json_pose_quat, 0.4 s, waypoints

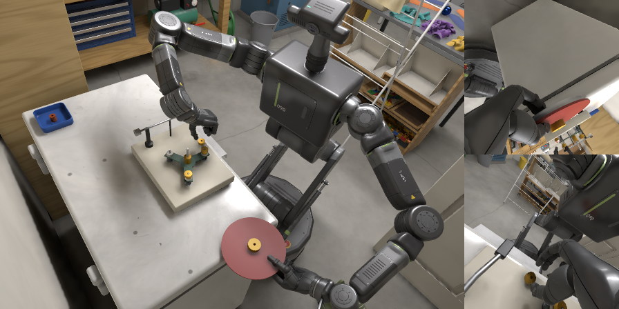R 340 -183 940, -1 0 -100, -98 19 1, 30, tips 15 24 124, 24 69 125, 6 69 125, -10 41 66, -22 39 59. L 491 254 856, 4 -97 24, -1 24 97, 10, tips 15 -35 124, 23 -59 125, 6 -60 125, -10 -43 56, -22 -41 51. Base. Camera 914 362 1756, -54 -38 -75, -67 74 10
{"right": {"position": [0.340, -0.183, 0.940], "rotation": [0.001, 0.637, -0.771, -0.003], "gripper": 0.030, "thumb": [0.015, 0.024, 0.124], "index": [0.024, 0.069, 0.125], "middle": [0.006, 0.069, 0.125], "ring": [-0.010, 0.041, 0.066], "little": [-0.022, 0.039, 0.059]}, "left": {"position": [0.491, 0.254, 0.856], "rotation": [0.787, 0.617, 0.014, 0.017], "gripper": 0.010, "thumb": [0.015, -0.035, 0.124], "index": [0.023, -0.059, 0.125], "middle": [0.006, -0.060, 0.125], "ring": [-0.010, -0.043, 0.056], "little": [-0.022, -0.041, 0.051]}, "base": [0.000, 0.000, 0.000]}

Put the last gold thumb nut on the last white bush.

{"right": {"position": [0.340, -0.184, 0.907], "rotation": [0.000, 0.637, -0.771, 0.001], "thumb": [0.015, 0.025, 0.124], "index": [0.024, 0.068, 0.125], "ring": [-0.010, 0.041, 0.065]}, "left": {"position": [0.491, 0.253, 0.858], "rotation": [0.790, 0.612, 0.013, 0.018], "gripper": 0.000, "thumb": [0.022, -0.081, 0.096], "index": [0.018, -0.028, 0.107], "middle": [0.005, -0.035, 0.110], "ring": [-0.010, -0.044, 0.056], "little": [-0.021, -0.041, 0.052]}}
